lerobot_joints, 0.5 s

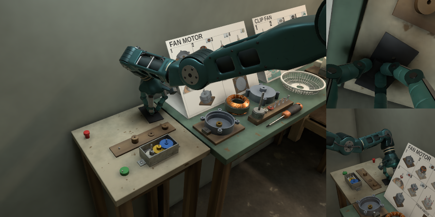R joints -7 51 37 -38 -100 -69, 616 -4 24, 5 -1 -100, 27 96 0, 11, tips 0 -24 153, 7 4 153, -7 4 153. Torso joints 704. Base. Camera -24 519 606, 61 -55 -57, -68 -74 -1
{"j1.pos": -7.0, "j2.pos": 50.9, "j3.pos": 36.8, "j4.pos": -38.1, "j5.pos": -100.1, "j6.pos": -69.0, "grip.pos": 7, "thumb_x.pos": 0.0, "thumb_y.pos": -24.2, "thumb_z.pos": 152.9, "index_x.pos": 7.2, "index_y.pos": 4.1, "index_z.pos": 153.2, "middle_x.pos": -7.1, "middle_y.pos": 4.1, "middle_z.pos": 153.4, "t1.pos": 703.8, "forward.pos": 0.0, "left.pos": 0.0, "turn_left.pos": 0.0}

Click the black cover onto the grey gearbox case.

{"j1.pos": -7.0, "j2.pos": 49.9, "j3.pos": 41.5, "j4.pos": -38.6, "j5.pos": -103.0, "j6.pos": -71.3, "grip.pos": 8, "thumb_x.pos": 0.0, "thumb_y.pos": -0.8, "thumb_z.pos": 141.3, "index_x.pos": -18.2, "index_y.pos": -10.6, "index_z.pos": 132.4, "middle_x.pos": 18.5, "middle_y.pos": -10.8, "middle_z.pos": 132.3, "t1.pos": 703.8, "forward.pos": -0.1, "left.pos": 0.0, "turn_left.pos": 0.0}
